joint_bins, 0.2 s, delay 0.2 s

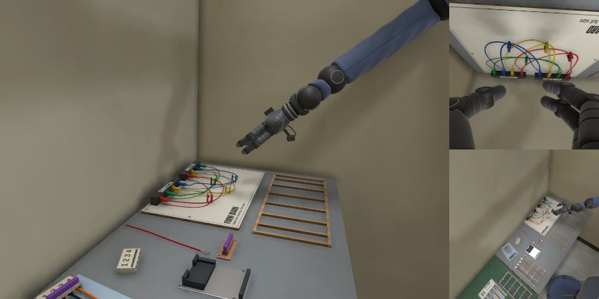R joints 80 104 -120 119 -2 -25 1, 561 -712 171, 73 -13 -67, 18 98 1, 60, tips 0 -42 168, 15 40 169, -15 40 169. Torso joints 860. Base. Camera 538 330 446, 9 -96 -27, -99 -10 4

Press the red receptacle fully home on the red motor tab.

done
